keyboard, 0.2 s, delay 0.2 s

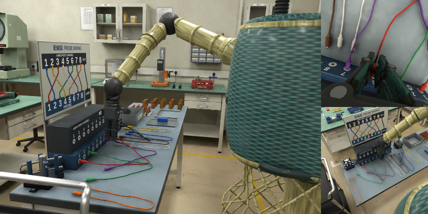R -225 411 1150, -6 100 0, -11 -1 -99, 11. Base. Camera 492, 1 22 97, 100 -3 0

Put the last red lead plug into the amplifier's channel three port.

> a14 r16 s37 e1 x11
